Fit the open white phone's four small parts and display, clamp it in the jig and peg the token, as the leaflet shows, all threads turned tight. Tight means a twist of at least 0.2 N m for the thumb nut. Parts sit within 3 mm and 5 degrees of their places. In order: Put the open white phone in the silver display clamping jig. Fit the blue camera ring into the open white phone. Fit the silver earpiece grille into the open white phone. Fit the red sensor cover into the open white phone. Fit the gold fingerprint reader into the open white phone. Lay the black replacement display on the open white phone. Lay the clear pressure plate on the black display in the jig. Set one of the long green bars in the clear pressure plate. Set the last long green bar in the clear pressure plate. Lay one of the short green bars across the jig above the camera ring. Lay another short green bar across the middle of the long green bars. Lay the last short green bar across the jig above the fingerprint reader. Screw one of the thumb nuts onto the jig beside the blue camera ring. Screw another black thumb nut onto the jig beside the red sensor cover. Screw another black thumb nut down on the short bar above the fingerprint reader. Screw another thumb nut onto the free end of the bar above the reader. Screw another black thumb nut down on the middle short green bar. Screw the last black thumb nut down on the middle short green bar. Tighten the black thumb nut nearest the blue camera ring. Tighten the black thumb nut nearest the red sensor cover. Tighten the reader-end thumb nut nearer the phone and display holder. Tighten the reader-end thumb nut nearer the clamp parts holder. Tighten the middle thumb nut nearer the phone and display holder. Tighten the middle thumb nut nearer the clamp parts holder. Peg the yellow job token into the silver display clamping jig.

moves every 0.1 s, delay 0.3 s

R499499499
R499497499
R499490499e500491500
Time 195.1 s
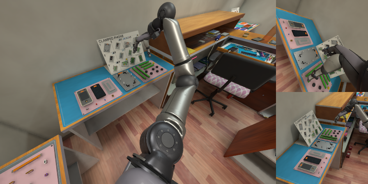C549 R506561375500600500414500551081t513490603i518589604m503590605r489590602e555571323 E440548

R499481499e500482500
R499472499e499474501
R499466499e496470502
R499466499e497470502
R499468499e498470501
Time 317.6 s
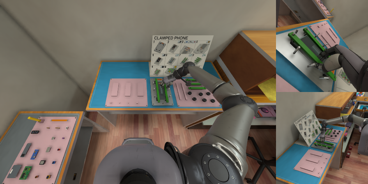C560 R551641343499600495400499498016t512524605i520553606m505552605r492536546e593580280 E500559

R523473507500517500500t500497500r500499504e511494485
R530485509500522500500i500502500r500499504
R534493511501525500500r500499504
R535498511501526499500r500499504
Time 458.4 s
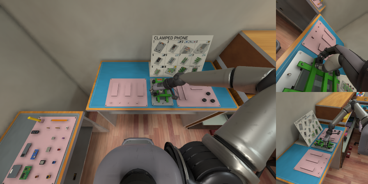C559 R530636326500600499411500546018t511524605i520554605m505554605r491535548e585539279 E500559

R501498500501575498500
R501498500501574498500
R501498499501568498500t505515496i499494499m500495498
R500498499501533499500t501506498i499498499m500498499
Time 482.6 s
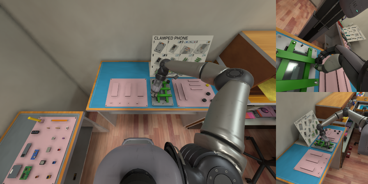C560 R531636326500600500470500404021t513522605i520555606m505556606r491534555e575561296 E500559

Rt501517494i499493497m500492496
Rr500500497
Rt500516495i499492498m499491497
Rr500500498e496493501
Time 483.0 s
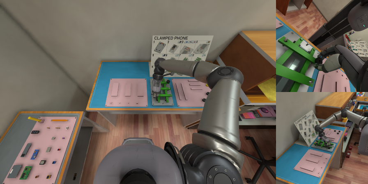C560 R531636326499600500479500402018t513524604i520554605m505555605r491534554e573562297 E500559

Rr500500498e492487502
R498499499500511500500r500500498e495483499
R499499499500533499500
R499499499500554499500r500501498
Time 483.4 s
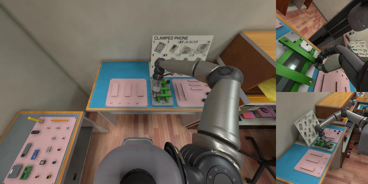C560 R531636326499600500479500402017t513524604i520553605m505555605r491534551e572560297 E500559

R499499499500568500500
R499499499500573500500
R499499500500574500500r500501498
R499498500500574500500
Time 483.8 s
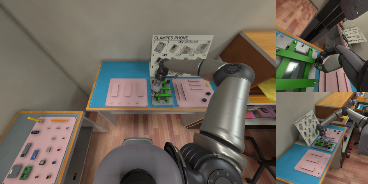C560 R531636326500600500437500422017t513524604i520553605m505555605r491534549e578556293 E500559

R499499500500574501500
R498499500501575501500
R497499500501575501500
R498498500500575501500
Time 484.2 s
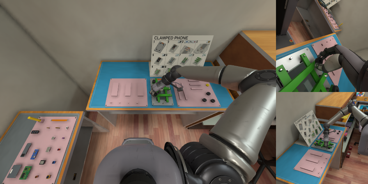C559 R531636326501600500400501494017t512524604i520553605m505555605r491535547e589550282 E500559

R499498501500575501500e430438514
R500498501500575500500
R502498501501575498500
R502499500501574497500t504517495r500501500e404474516
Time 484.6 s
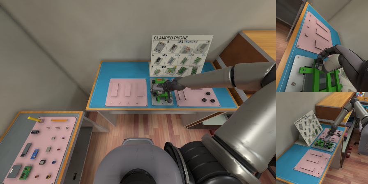C560 R529636326499600499429500570017t511524604i520552605m505555605r491535547e578532280 E500559

R503499500501573497500
R502499499501556498500t502511497i499497499m500495498
R502499499501517499500t499502500i500499500m500499500r500499500
R501499499500477500500t498499500i500501500m500501500
